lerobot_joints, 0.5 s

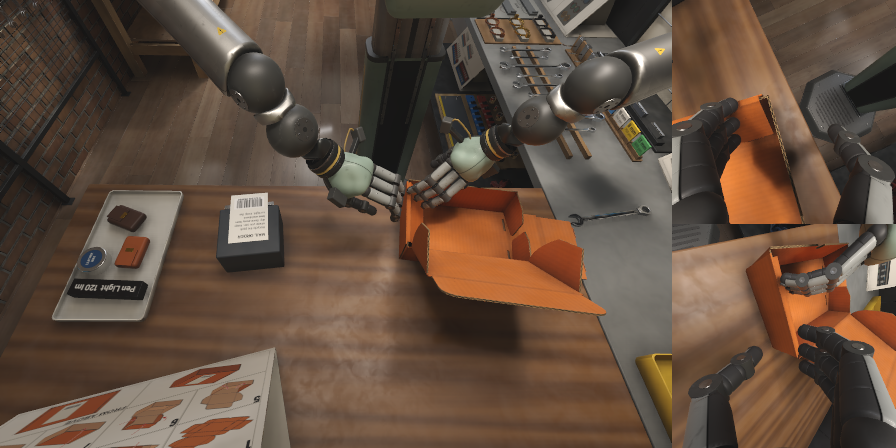R joints 93 65 -114 116 -32 14 72, 480 -151 114, 11 68 -73, 31 67 67, 40, tips 0 -34 145, 23 24 146, 0 24 147, -23 24 146. L joints 82 32 -102 113 -51 5 137, 384 -31 74, -20 -50 -85, -86 51 -10, 100, tips 0 60 145, 23 -58 147, 0 -58 147, -23 -58 147. Torso joints 787. Base. Camera 814 -270 612, -52 4 -86, 6 100 2
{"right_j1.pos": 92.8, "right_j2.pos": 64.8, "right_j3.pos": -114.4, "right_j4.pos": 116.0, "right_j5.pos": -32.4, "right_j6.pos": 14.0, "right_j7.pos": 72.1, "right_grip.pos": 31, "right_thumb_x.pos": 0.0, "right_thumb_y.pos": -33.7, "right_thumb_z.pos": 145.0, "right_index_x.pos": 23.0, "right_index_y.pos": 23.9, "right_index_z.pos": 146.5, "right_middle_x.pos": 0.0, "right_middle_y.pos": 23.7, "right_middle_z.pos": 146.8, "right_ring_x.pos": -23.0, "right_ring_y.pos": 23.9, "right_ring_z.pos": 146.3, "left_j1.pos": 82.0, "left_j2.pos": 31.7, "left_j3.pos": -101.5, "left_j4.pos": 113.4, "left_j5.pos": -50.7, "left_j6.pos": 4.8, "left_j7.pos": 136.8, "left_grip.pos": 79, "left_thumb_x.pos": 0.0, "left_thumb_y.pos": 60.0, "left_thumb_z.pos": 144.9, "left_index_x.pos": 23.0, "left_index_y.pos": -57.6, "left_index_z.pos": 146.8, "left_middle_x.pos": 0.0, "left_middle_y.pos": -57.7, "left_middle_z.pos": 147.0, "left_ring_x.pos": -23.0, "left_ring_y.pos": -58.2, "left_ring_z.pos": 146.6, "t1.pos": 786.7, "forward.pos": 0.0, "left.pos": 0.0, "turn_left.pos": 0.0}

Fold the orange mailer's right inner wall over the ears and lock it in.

{"right_j1.pos": 99.2, "right_j2.pos": 53.7, "right_j3.pos": -115.5, "right_j4.pos": 116.4, "right_j5.pos": -40.6, "right_j6.pos": 6.7, "right_j7.pos": 73.1, "right_grip.pos": 25, "right_thumb_x.pos": 0.0, "right_thumb_y.pos": -25.2, "right_thumb_z.pos": 144.7, "right_index_x.pos": 23.0, "right_index_y.pos": 22.4, "right_index_z.pos": 146.5, "right_middle_x.pos": 0.0, "right_middle_y.pos": 22.7, "right_middle_z.pos": 146.7, "right_ring_x.pos": -23.0, "right_ring_y.pos": 22.3, "right_ring_z.pos": 146.3, "left_j1.pos": 82.0, "left_j2.pos": 30.4, "left_j3.pos": -102.1, "left_j4.pos": 111.8, "left_j5.pos": -52.6, "left_j6.pos": 5.8, "left_j7.pos": 138.5, "left_grip.pos": 81, "left_thumb_x.pos": 0.0, "left_thumb_y.pos": 60.0, "left_thumb_z.pos": 144.9, "left_index_x.pos": 23.0, "left_index_y.pos": -39.1, "left_index_z.pos": 148.8, "left_middle_x.pos": 0.0, "left_middle_y.pos": -60.5, "left_middle_z.pos": 146.8, "left_ring_x.pos": -23.0, "left_ring_y.pos": -58.5, "left_ring_z.pos": 147.0, "t1.pos": 784.8, "forward.pos": 0.0, "left.pos": 0.0, "turn_left.pos": 0.0}
